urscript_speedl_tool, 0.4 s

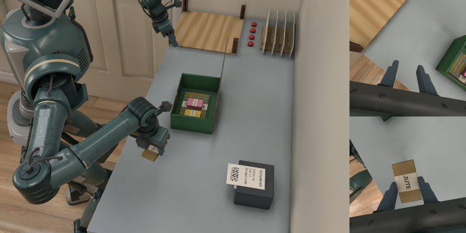R -64 867 692, 9 98 20, 89 1 -46, 44. L -3 851 1243, 40 91 9, 21 0 -98, 40. Base. Camera 995, 0 72 69, 100 0 0

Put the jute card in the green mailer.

speedl(in_tool([0.263, -0.029, 0.054, -0.18, -0.08, 0.85]), a=5) # right
rq_move(162) # right
speedl(in_tool([0.000, 0.000, 0.000, 0.00, 0.00, 0.00]), a=5) # left
rq_move(163) # left
set_base([0.000, 0.000, 0.000])
